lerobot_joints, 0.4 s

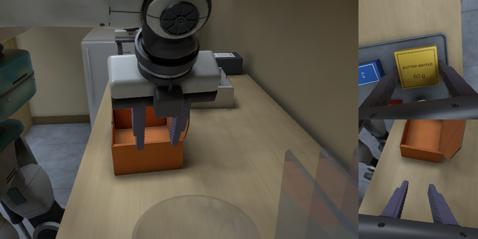R joints 110 61 -113 76 -47 86 -89, 482 -316 164, -9 52 -85, 98 18 0, 44. L joints 117 93 -125 95 -92 82 -84, 353 556 30, 0 0 -100, -100 -5 0, 83. Torso joints 368. Base. Camera 503 -768 401, 3 91 -41, 100 -3 0
{"right_j1.pos": 109.9, "right_j2.pos": 60.6, "right_j3.pos": -112.6, "right_j4.pos": 76.3, "right_j5.pos": -47.3, "right_j6.pos": 86.1, "right_j7.pos": -89.1, "right_grip.pos": 34, "left_j1.pos": 116.6, "left_j2.pos": 93.2, "left_j3.pos": -124.9, "left_j4.pos": 95.5, "left_j5.pos": -92.2, "left_j6.pos": 81.8, "left_j7.pos": -84.2, "left_grip.pos": 65, "t1.pos": 368.3, "forward.pos": 0.0, "left.pos": 0.0, "turn_left.pos": 0.0}

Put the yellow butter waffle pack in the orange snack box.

{"right_j1.pos": 109.9, "right_j2.pos": 60.6, "right_j3.pos": -112.6, "right_j4.pos": 76.2, "right_j5.pos": -47.3, "right_j6.pos": 86.1, "right_j7.pos": -89.1, "right_grip.pos": 34, "left_j1.pos": 121.2, "left_j2.pos": 91.8, "left_j3.pos": -112.8, "left_j4.pos": 100.4, "left_j5.pos": -89.3, "left_j6.pos": 98.6, "left_j7.pos": -83.9, "left_grip.pos": 63, "t1.pos": 368.3, "forward.pos": 0.0, "left.pos": -0.1, "turn_left.pos": 0.0}
